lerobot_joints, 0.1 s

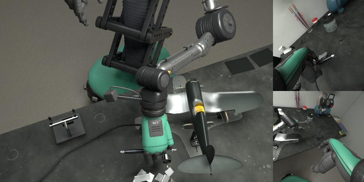R joints 115 25 -80 110 -99 88 -87, 441 61 279, -16 24 -96, 98 -3 -17, 45, tips 15 5 124, 15 87 125, 6 44 74, -10 40 66, -22 39 60. L joints 53 33 -31 81 20 -80 53, 662 308 47, 3 -7 -100, -84 -54 1, 0, tips 17 -36 105, 19 -55 107, 6 -45 63, -11 -42 56, -22 -42 51. Torso joints 202. Camera 924 389 748, -52 -22 -83, -39 92 0
{"right_j1.pos": 114.5, "right_j2.pos": 24.9, "right_j3.pos": -79.6, "right_j4.pos": 109.7, "right_j5.pos": -99.1, "right_j6.pos": 88.1, "right_j7.pos": -87.2, "right_grip.pos": 47, "right_thumb_x.pos": 15.3, "right_thumb_y.pos": 5.5, "right_thumb_z.pos": 124.3, "right_index_x.pos": 15.3, "right_index_y.pos": 86.9, "right_index_z.pos": 125.1, "right_middle_x.pos": 5.9, "right_middle_y.pos": 43.6, "right_middle_z.pos": 74.2, "right_ring_x.pos": -10.2, "right_ring_y.pos": 40.3, "right_ring_z.pos": 65.9, "right_little_x.pos": -21.6, "right_little_y.pos": 39.0, "right_little_z.pos": 59.7, "left_j1.pos": 53.2, "left_j2.pos": 33.5, "left_j3.pos": -31.0, "left_j4.pos": 80.9, "left_j5.pos": 19.8, "left_j6.pos": -80.4, "left_j7.pos": 53.2, "left_grip.pos": 0, "left_thumb_x.pos": 16.7, "left_thumb_y.pos": -36.4, "left_thumb_z.pos": 105.4, "left_index_x.pos": 18.8, "left_index_y.pos": -55.3, "left_index_z.pos": 107.2, "left_middle_x.pos": 6.2, "left_middle_y.pos": -45.2, "left_middle_z.pos": 62.9, "left_ring_x.pos": -10.5, "left_ring_y.pos": -42.3, "left_ring_z.pos": 55.7, "left_little_x.pos": -22.2, "left_little_y.pos": -42.3, "left_little_z.pos": 50.8, "t1.pos": 202.3}

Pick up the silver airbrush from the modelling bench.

{"right_j1.pos": 110.2, "right_j2.pos": 28.5, "right_j3.pos": -77.0, "right_j4.pos": 108.5, "right_j5.pos": -96.2, "right_j6.pos": 83.2, "right_j7.pos": -87.2, "right_grip.pos": 24, "right_thumb_x.pos": 15.8, "right_thumb_y.pos": 17.5, "right_thumb_z.pos": 123.9, "right_index_x.pos": 15.8, "right_index_y.pos": 74.9, "right_index_z.pos": 124.7, "right_middle_x.pos": 5.9, "right_middle_y.pos": 43.6, "right_middle_z.pos": 73.2, "right_ring_x.pos": -10.2, "right_ring_y.pos": 40.4, "right_ring_z.pos": 64.8, "right_little_x.pos": -20.8, "right_little_y.pos": 39.5, "right_little_z.pos": 59.4, "left_j1.pos": 55.1, "left_j2.pos": 30.7, "left_j3.pos": -28.9, "left_j4.pos": 80.2, "left_j5.pos": 23.5, "left_j6.pos": -78.0, "left_j7.pos": 51.7, "left_grip.pos": 0, "left_thumb_x.pos": 19.9, "left_thumb_y.pos": -55.2, "left_thumb_z.pos": 94.0, "left_index_x.pos": 23.3, "left_index_y.pos": -36.4, "left_index_z.pos": 93.7, "left_middle_x.pos": 6.2, "left_middle_y.pos": -44.5, "left_middle_z.pos": 62.6, "left_ring_x.pos": -10.3, "left_ring_y.pos": -42.2, "left_ring_z.pos": 56.0, "left_little_x.pos": -21.7, "left_little_y.pos": -41.9, "left_little_z.pos": 51.1, "t1.pos": 202.3}
